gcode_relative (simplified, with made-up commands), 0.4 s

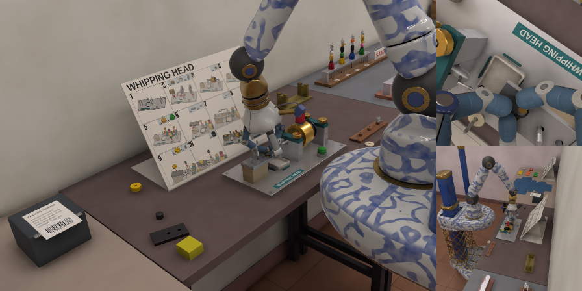R 383 67 60, 1 -27 -96, -2 96 -27, 10, tips 0 -6 131, 15 7 132, -15 7 132. Base. Camera -265 811 581, 67 -59 -45, -69 -71 -9

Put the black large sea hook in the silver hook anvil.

G91 G1 X-0.6 Y-0.6 Z-0.3 A0.0 B0.0 C0.0 S22.4
M100 (thumb) 0.0 -12.3 1.3
M100 (index) 5.0 2.7 1.8
M100 (middle) -5.3 3.0 1.6
